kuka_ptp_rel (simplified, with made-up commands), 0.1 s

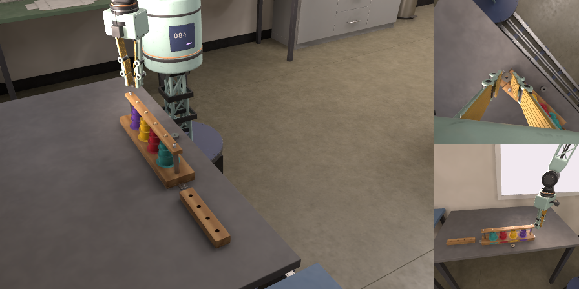R joints 35 40 125 0 15 -163, 536 -360 950, 0 0 -100, 79 61 0, 29. Torso joints 235. Base. Camera 1868 -725 1574, -74 38 -56, 47 89 -1

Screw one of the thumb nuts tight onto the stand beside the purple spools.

PTP_REL {A1 -0.01, A2 0.06, A3 -1.81, A4 0.03, A5 1.69, A6 -1.36}
GRIP(0.0)
